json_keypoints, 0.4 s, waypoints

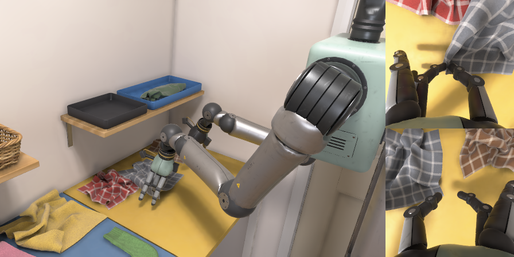R 611 -182 894, 42 -1 -91, -1 -100 0, 30, tips 0 -25 145, 23 102 129, 0 23 146, -23 102 129. L 591 38 849, 20 0 -98, 21 -98 4, 0, tips 0 6 145, 23 -88 141, 0 -12 147, -23 -77 145. Base. Camera -24 854 1549, 47 -79 -41, -84 -54 8
{"right": {"points": [560.3, -180.8, 1002.6, 611.2, -156.7, 893.7, 610.7, -206.6, 893.9], "thumb": [0.0, -24.6, 144.9], "index": [23.0, 102.4, 129.4], "middle": [0.0, 23.1, 146.4], "ring": [-23.0, 102.1, 129.2]}, "left": {"points": [566.1, 37.5, 966.2, 592.6, 27.9, 849.1, 588.5, 47.5, 848.3], "thumb": [0.0, 5.9, 145.3], "index": [23.0, -87.7, 140.9], "middle": [0.0, -11.7, 147.3], "ring": [-23.0, -76.8, 145.3]}, "base": [0.0, 0.0, 0.000]}

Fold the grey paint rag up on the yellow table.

{"right": {"points": [560.6, -181.1, 1002.9, 611.5, -156.7, 894.0, 611.0, -207.2, 894.2], "thumb": [0.0, -25.1, 144.9], "index": [23.0, 101.8, 130.2], "middle": [0.0, 23.2, 146.4], "ring": [-23.0, 102.2, 129.1]}, "left": {"points": [549.8, 53.9, 964.9, 573.2, 43.8, 847.2, 568.4, 63.2, 846.3], "thumb": [0.0, -5.2, 140.3], "index": [23.0, -88.1, 140.7], "middle": [0.0, 6.4, 139.3], "ring": [-23.0, -77.2, 144.9]}, "base": [-0.3, -0.2, 0.000]}
